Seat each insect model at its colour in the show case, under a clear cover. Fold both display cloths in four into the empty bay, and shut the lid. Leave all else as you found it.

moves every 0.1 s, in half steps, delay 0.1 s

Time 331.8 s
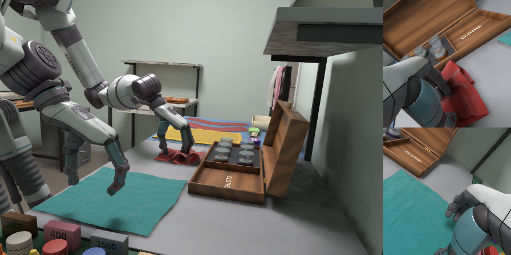C513 R455559380500600500598500481074t521511653i530605655m506606655e379448298 L489573481501600500402501522037t521470653i530413654m506413654e391536576

Lt500497500i500505500m500504500
L497508501t500497500i500505500m500504500
Lt500497500i500505500m499504500
Lt500497500i500505500m499504500
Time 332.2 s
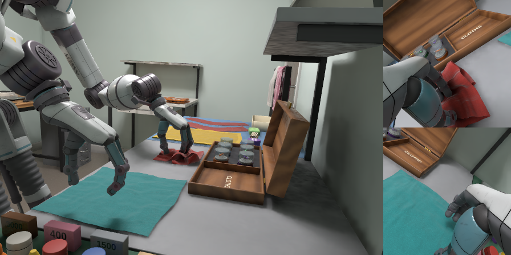C513 R455559380500600500598500481074t521511653i530605655m506606655e379448298 L489573481501600500402501522029t522466653i530417655m506418654e391536576

Lt500497500i500505500m500504500
Lt500497500i500505500m500504501
Lt500497500i500505500m500504501
Lt500496500i500505500m500504500
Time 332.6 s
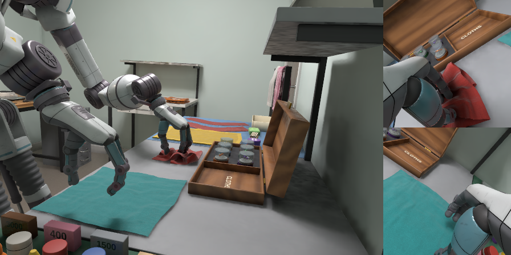C513 R455559380500600500598500481074t521511653i530605655m506606655e379448298 L489573481501600500402501522020t522463653i530422655m506423654e391536576

Li500506500m500505500
Lt499496500i500506500m500505500
Lt499496500i500506499m500504500
Lt500496500i500507499m500505500
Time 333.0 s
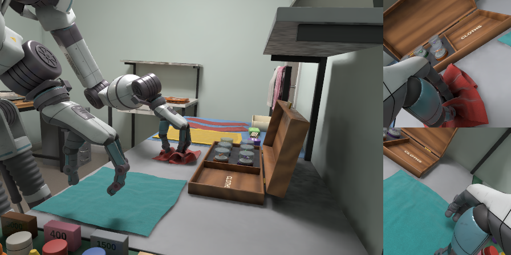C513 R455559380500600500598500481074t521511653i530605655m506606655e379448298 L489573481501600500402501522010t522459653i530428655m506429654e391536576

Lt500495500i500501500m500504500
Lt500494500m500504500
Lt500493499m500505500
Lt500498499m500505500
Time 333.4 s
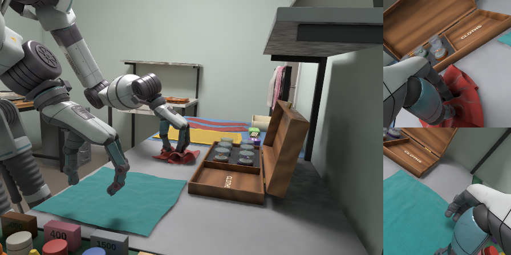C513 R455559380500600500598500481074t521511653i530605655m506606655e379448298 L489573481501600500402501522005t521457654i530431655m506433654e391536576

Lt500500499m500505500
Lt500494498i500503499m500500499
Lt500489498i500505499m500500499
Lt501488497i500506498m500501499
